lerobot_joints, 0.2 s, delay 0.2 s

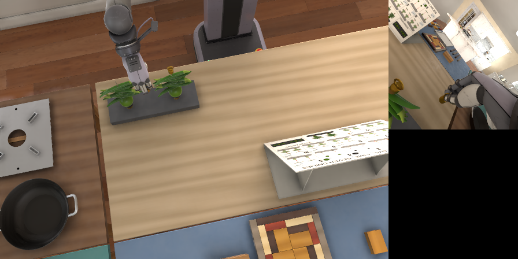R joints 125 73 71 71 -78 -65 -9, 554 -438 254, 9 2 -100, 99 10 9, 0, tips 12 35 105, 20 44 106, 5 46 105, -9 34 50. Torso joints 710. Base. Camera 986 -353 1109, -31 3 -95, 19 98 -3
{"j1.pos": 124.7, "j2.pos": 72.7, "j3.pos": 70.6, "j4.pos": 70.6, "j5.pos": -78.0, "j6.pos": -64.8, "j7.pos": -9.5, "grip.pos": 0, "thumb_x.pos": 12.1, "thumb_y.pos": 35.4, "thumb_z.pos": 104.7, "index_x.pos": 19.9, "index_y.pos": 44.3, "index_z.pos": 105.8, "middle_x.pos": 4.8, "middle_y.pos": 45.8, "middle_z.pos": 105.0, "ring_x.pos": -8.5, "ring_y.pos": 34.3, "ring_z.pos": 50.2, "t1.pos": 710.2, "forward.pos": 0.0, "left.pos": 0.0, "turn_left.pos": 0.0}

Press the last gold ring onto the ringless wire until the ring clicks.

{"j1.pos": 130.8, "j2.pos": 77.7, "j3.pos": 70.2, "j4.pos": 63.0, "j5.pos": -81.7, "j6.pos": -69.8, "j7.pos": -13.4, "grip.pos": 0, "thumb_x.pos": 13.3, "thumb_y.pos": 41.9, "thumb_z.pos": 102.8, "index_x.pos": 19.2, "index_y.pos": 40.0, "index_z.pos": 104.1, "middle_x.pos": 4.6, "middle_y.pos": 43.2, "middle_z.pos": 103.6, "ring_x.pos": -8.5, "ring_y.pos": 34.4, "ring_z.pos": 50.1, "t1.pos": 710.3, "forward.pos": 0.0, "left.pos": 0.0, "turn_left.pos": 0.0}
